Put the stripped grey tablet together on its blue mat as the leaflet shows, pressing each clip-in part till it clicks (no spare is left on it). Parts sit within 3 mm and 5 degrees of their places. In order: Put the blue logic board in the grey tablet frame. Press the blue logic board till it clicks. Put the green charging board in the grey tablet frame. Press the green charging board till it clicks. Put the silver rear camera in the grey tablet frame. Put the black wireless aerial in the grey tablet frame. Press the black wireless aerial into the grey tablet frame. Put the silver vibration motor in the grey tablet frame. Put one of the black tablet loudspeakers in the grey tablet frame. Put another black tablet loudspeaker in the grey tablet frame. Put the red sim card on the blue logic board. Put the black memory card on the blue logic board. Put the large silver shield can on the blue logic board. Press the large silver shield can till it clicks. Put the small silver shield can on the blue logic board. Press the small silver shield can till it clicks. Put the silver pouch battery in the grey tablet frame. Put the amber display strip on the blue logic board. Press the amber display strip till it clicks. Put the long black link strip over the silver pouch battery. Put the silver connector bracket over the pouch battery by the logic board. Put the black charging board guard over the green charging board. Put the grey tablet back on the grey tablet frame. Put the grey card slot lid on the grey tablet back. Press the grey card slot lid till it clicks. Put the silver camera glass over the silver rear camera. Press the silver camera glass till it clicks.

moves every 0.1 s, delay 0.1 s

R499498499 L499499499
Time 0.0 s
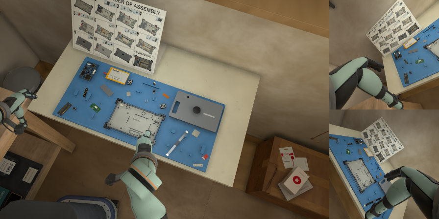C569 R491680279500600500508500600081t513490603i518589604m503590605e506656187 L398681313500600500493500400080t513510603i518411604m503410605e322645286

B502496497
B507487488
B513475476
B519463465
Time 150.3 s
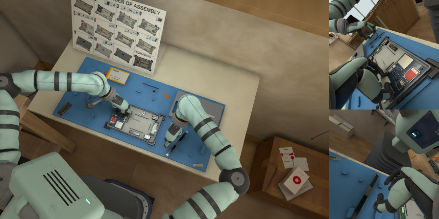C569 R518738303509600498428505431015t514520590i514559592m505536562e560687258 L464743336500600500406500535007t514476591i515448592m506463555e375679332

hold
L501498500
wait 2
L499500498500502500500e504500501
L499501498500503500500
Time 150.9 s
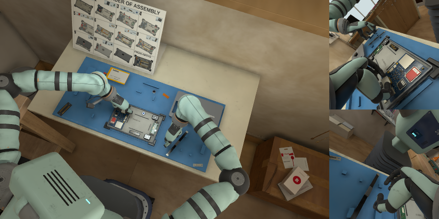C569 R518738304509600498428505431015t514520590i514559592m505536562e560687258 L465743337500600500406500535007t514476591i515448592m506463555e375679333

L499502499500502500500
L499502499
hold
Lt500497499
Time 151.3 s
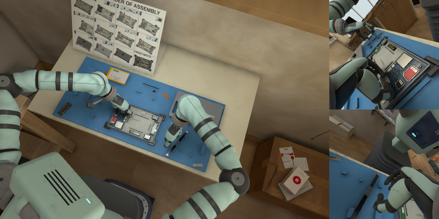C569 R518738304509600498428505431015t514520590i514559592m505536562e560687258 L465744337500600500407500538007t514476591i515448592m506463555e375680333

Lt500499500i500501500
Lt500501500i500499500
Lt500502500i500498500
Lt500503500i500497500
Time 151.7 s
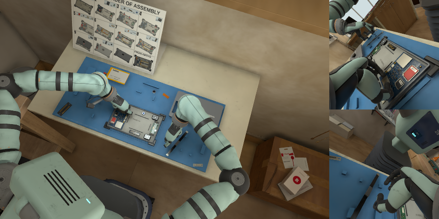C569 R518738303509600498428505431015t514520590i514559592m505536562e560687258 L464745336500600500407500538008t514476591i515448592m506463555e375680333

Lt500502500i500496500m500500503
Lm500500505
Lm500500505
Lm500500504
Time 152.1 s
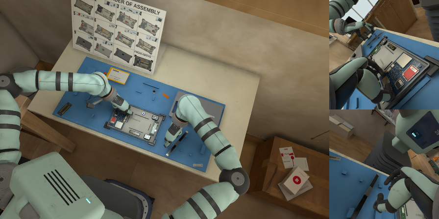C569 R518738303509600498428505431015t514520590i514559592m505536562e560687258 L464745336500600500407500538012t514478591i515443592m506463558e375680333

L499496499m500500503
L499493499
hold
hold
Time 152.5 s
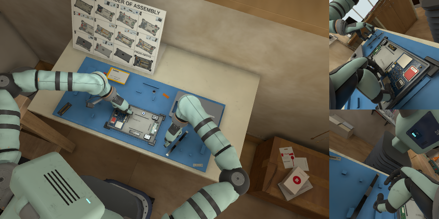C569 R518738304509600498428505431015t514520590i514559592m505536562e560687258 L464743337500600500407500537012t514478591i515443592m506464562e375679333

hold
L500498500t500495500i500505500
L501498501
L500499501i500506500
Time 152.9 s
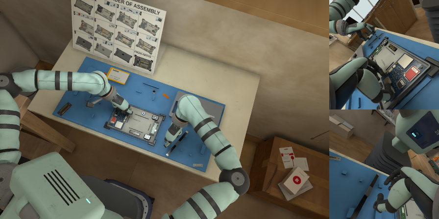C569 R518738303509600498428505431015t514520590i514559592m505536562e560687258 L465743337500600500407500538009t514476591i515445592m506463562e375679333

Li501505500
L500502499t500499500
L500506499t500498500
L499507499t500498500
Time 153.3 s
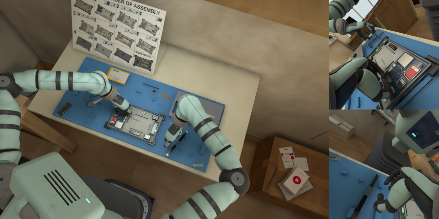C569 R518738303509600498428505431015t514520590i514559592m505536562e560687258 L465744337500600500407500537003t514473591i516451592m506463562e376680333

L498508499t500497500
Lt501500499i500502499
Lt501498499i500504499m500500498
Lm500500497
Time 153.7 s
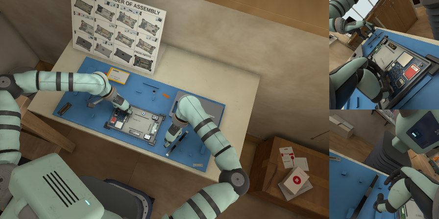C569 R518738303509600498428505431015t514520590i514559592m505536562e560687258 L465745337500600500407500537002t514473589i516452590m506463561e376681333

Li500502500
L499500499m500500497
L499495499
L499490499i500500501m500500497
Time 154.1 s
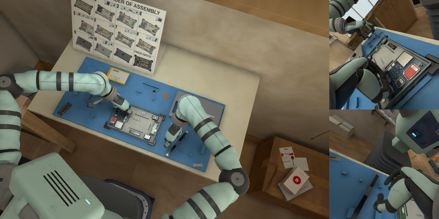C569 R518738303509600498428505431015t514520590i514559592m505536562e560687258 L465745337500600500407500537000t514471589i516454590m506463558e376681333

L499488499t500501502i499496502m500500502
L499492498
Lt500501501
Lm500500502
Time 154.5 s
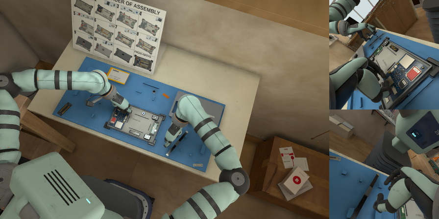C569 R518738303509600498428505431015t514520590i514559592m505536562e560687258 L465742337500600500407500537002t515472591i515450592m506463559e375679333

hold
L499496499t500499500m500500502
L499489500500498500500
L497484505500493500500m500500502
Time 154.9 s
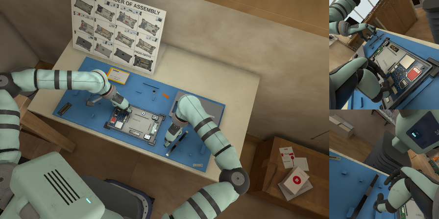C569 R518738304509600498428505431015t514520590i514559592m505536562e560687258 L465740337500600500407500536002t515471591i515450592m506464561e375678332

L493486517500480500500
L490491528500468500500
L488496533500462500500
L487498535501459500500e503471494
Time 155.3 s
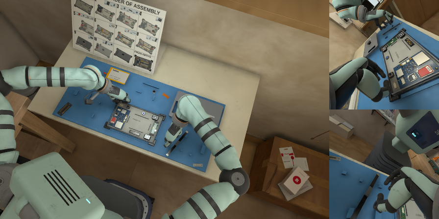C569 R518738303509600498428505431015t514520590i514559592m505536562e560687258 L461736349500600499400500495001t515471591i515450592m506464563e371670330

L487498535501458500500
L488497535501458500500
L488498535501459500500
L488498535501459500500
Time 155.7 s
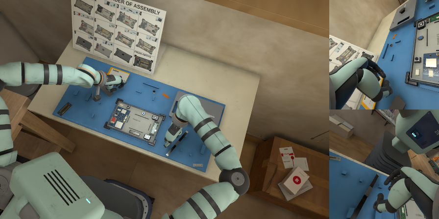C569 R518738303509600498428505431015t514520590i514559592m505536562e560687258 L457736362500600499418500443001t515471591i515450592m506464563e373661328

L488499534501461501500
L490500529501467501500
L493503518501478500500
L496505508501489500500
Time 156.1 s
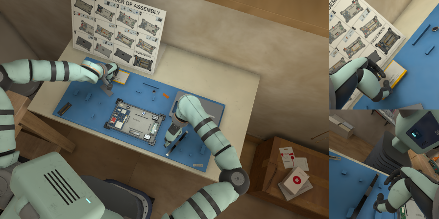C569 R518738304509600498428505431015t514520590i514559592m505536562e560687258 L452737376501600499458499409001t515471591i515450592m506464563e380658328

L498503502501496501500
hold
hold
L502506498500499500500
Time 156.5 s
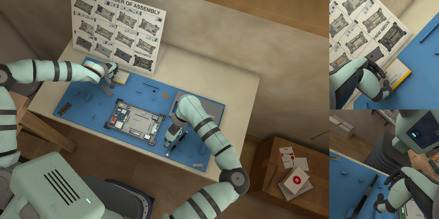C569 R518738303509600498428505431015t514520590i514559592m505536562e560687258 L452738378500600500464500407001t515471591i515450592m506464563e382659329

L504512497
L502512497
L500509498501500500500
L499505499
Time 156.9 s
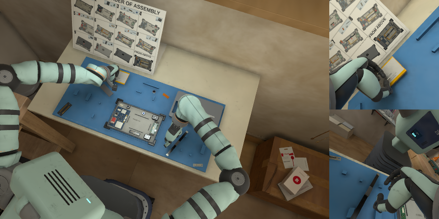C569 R518738304509600498428505431015t514520590i514559592m505536562e560687258 L453743377500600500465500406001t515471591i515450592m506464563e384662330

hold
hold
Lt500498500i500502500
Lt500496500i501505500
Lt500496500
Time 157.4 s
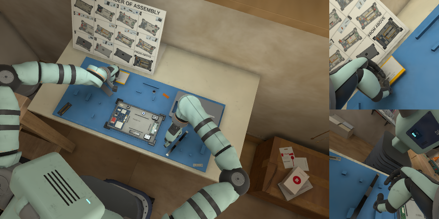C569 R518738303509600498428505431015t514520590i514559592m505536562e560687258 L453744377500600501465501406001t515470591i515450591m506464563e384662330

Lt500496500i500504501
Lt500502500i500504500
Lt500499499i500501499
Lt501495496i501504496m500500498
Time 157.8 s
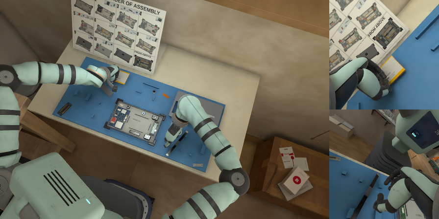C569 R518738303509600498428505431015t514520590i514559592m505536562e560687258 L453744377500600501465501406000t515468591i516456591m506464563e384662330

Lt502490494i502507494m500500497
Lt502490494i502508495
L499496499t501490495m500500497
L500493499
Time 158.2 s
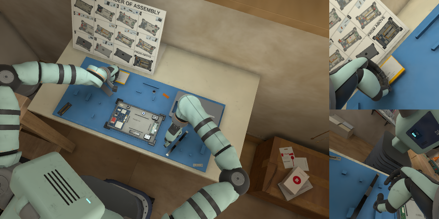C569 R518738304509600498428505431015t514520590i514559592m505536562e560687258 L453744377500600500465500406000t515467589i516456590m506464560e384662330

L500491498i502509495m500500497
L499491498
L499493499
Lt502489494i502510494m500500497e504499500
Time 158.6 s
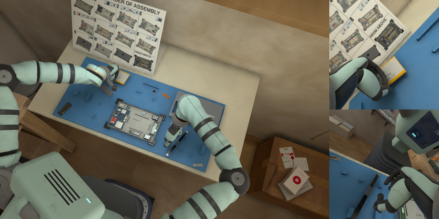C569 R518738304509600498428505431015t514520590i514559592m505536562e560687258 L453741377500600500465500406000t515467590i516456591m506463557e384661329

L500498499
hold
Lm500499498
hold
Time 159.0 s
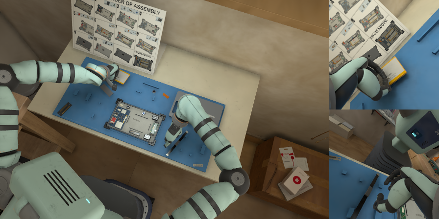C569 R518738303509600498428505431015t514520590i514559592m505536562e560687258 L453741377500600500465500406000t515467590i516456591m506463554e384660329

L500496497
L503491492
L508490482500499500500
L514494470500498500500
